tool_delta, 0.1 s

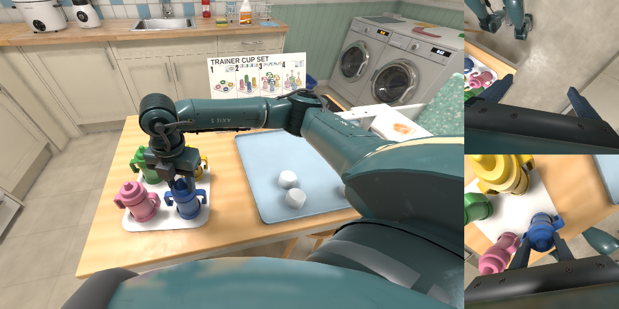R -129 396 284, 1 100 -1, 97 -1 -23, 44. L -429 152 -73, 0 100 0, -85 0 -53, 110. Base. Head -32 45. Camera 524, 0 71 71, 100 0 0

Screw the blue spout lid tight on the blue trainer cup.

R500500500500500500518 L500500500 B500500500
